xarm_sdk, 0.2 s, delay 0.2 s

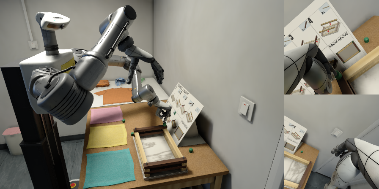R 497 -259 515, 0 0 -100, 100 0 0, 104, tips 9 -10 133, 25 112 135, 7 113 135, -11 113 131. L 639 85 117, 1 0 -100, -100 -9 -1, 0, tips 22 -48 87, 19 -49 134, 6 -47 80, -11 -44 71. Base. Camera 465 -1010 771, 3 92 -39, 100 -4 -2
right.set_servo_cartesian([497.5, -259.4, 515.3, -179.9, -0.1, 90.1])
right.set_gripper_position(850)
right.move_thumb(8.8, -10.0, 133.1)
right.move_index(24.9, 112.2, 134.9)
right.move_middle(6.5, 112.7, 135.3)
right.move_ring(-11.4, 113.1, 131.3)
left.set_servo_cartesian([639.0, 84.7, 117.2, -179.2, -0.2, -85.0])
left.set_gripper_position(0)
left.move_thumb(22.5, -47.5, 86.6)
left.move_index(19.0, -49.3, 133.7)
left.move_middle(6.5, -46.8, 80.2)
left.move_ring(-10.6, -43.8, 71.3)
base.move(0.0, 0.0, 0.0)

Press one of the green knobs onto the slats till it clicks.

right.set_servo_cartesian([500.1, -260.0, 514.5, -179.8, -0.1, 90.0])
left.set_servo_cartesian([638.3, 84.5, 126.3, -179.7, 0.2, -84.9])
left.move_thumb(22.9, -48.2, 87.1)
left.move_index(16.0, -67.3, 137.7)
left.move_ring(-10.6, -43.8, 71.2)
base.move(0.1, 0.0, 0.0)
